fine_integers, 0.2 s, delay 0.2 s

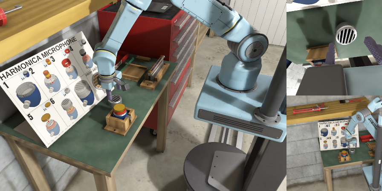R 532 248 65, -1 0 -100, 0 -100 0, 69. Base. Camera 90 904 667, 32 -72 -61, -92 -40 -1
53195,24768,6488,31369,-32,-94,6908,0,0,0

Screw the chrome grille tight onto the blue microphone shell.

53219,24683,5424,31367,-38,-80,6908,2,-25,0
